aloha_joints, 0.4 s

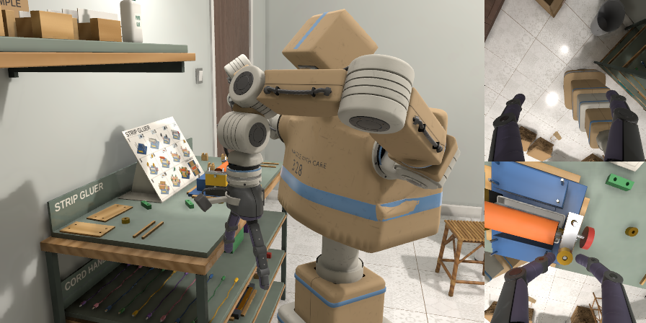R joints -9 125 -118 74 51 45 -128, -35 -741 946, 0 0 -100, -48 -88 0, 32, tips 0 -24 146, 0 24 147. L joints 125 27 -106 101 -84 29 -109, 391 219 995, 0 0 -100, 0 -100 0, 126, tips 0 75 146, 0 -74 147. Torso joints 443. Base. Camera 689 853 1354, -41 -88 -24, -91 42 -1
[2.185, 0.464, -1.856, 1.756, -1.464, 0.500, -1.896, 1.00, 0.000, 0.075, 0.146, 0.000, -0.074, 0.147, -0.164, 2.179, -2.053, 1.296, 0.892, 0.784, -2.241, 0.25, 0.000, -0.024, 0.146, 0.000, 0.024, 0.147, 0.443, 0.000, 0.000, 0.000]

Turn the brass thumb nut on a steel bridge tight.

[2.185, 0.464, -1.856, 1.756, -1.464, 0.500, -1.896, 1.00, 0.000, 0.075, 0.146, 0.000, -0.074, 0.147, -0.247, 2.123, -2.121, 1.232, 1.089, 0.717, -2.738, 0.17, 0.000, -0.019, 0.146, 0.000, 0.019, 0.147, 0.443, 0.000, 0.000, 0.000]
